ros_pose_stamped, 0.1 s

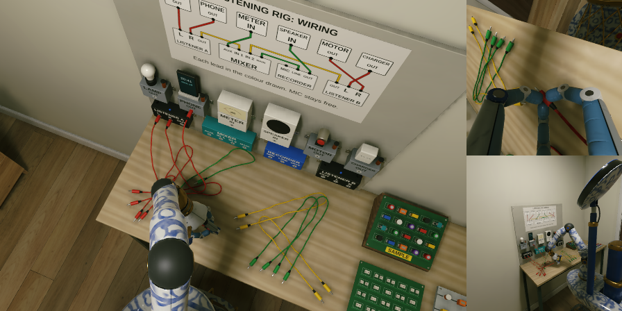R 406 40 42, -6 -55 -83, 12 82 -55, 8, tips 0 -11 130, 12 4 132, -12 5 131. Base. Camera 199 -103 1282, 35 13 -93, 38 -92 1
pose: {position: {x: 0.4056, y: 0.0399, z: 0.0424}, orientation: {x: -0.065, y: -0.955, z: 0.290, w: 0.010}}
gripper: {position: 0.0084}
thumb: {thumb_x: 0.0000, thumb_y: -0.0111, thumb_z: 0.1297}
index: {index_x: 0.0121, index_y: 0.0044, index_z: 0.1317}
middle: {middle_x: -0.0117, middle_y: 0.0051, middle_z: 0.1315}
base: {forward: 0.0000, left: 0.0000, turn_left: 0.000}

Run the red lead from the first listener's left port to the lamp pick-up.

pose: {position: {x: 0.4253, y: 0.0686, z: 0.0676}, orientation: {x: -0.002, y: -0.954, z: 0.299, w: -0.015}}
gripper: {position: 0.0000}
thumb: {thumb_x: 0.0000, thumb_y: -0.0085, thumb_z: 0.1287}
index: {index_x: 0.0005, index_y: 0.0009, index_z: 0.1237}
middle: {middle_x: -0.0012, middle_y: 0.0011, middle_z: 0.1240}
